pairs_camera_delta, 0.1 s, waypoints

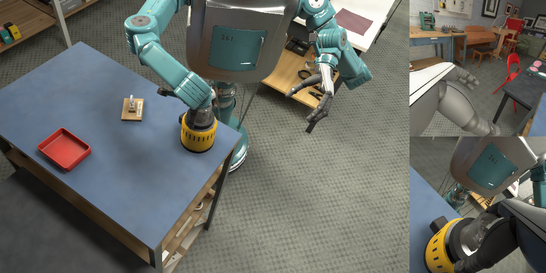R -13 -67 945, -11 60 79, 48 -66 57, 83, tips 17 -3 124, 22 96 126, 4 95 126. L 280 -90 900, -73 64 24, -48 -74 48, 84, tips 15 3 124, 21 -97 125, 4 -96 125. Base. Camera 851, 10 -59 -80

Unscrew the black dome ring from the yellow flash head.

R: position x=+0 y=+0 z=+0 rotation rx=-0.4 ry=+0.8 rz=+1.5 grip=+2 thumb thumb_x=-1 thumb_y=+0 thumb_z=+0 index index_x=+0 index_y=+1 index_z=+0 middle middle_x=+0 middle_y=+3 middle_z=+0 | L: position x=+0 y=+0 z=+0 rotation rx=-0.4 ry=-0.2 rz=-0.2 grip=+1 thumb thumb_x=+0 thumb_y=+0 thumb_z=+0 index index_x=+0 index_y=+0 index_z=+0 middle middle_x=+0 middle_y=+0 middle_z=+0 | base forward=+0 left=+0 turn_left=+0.0
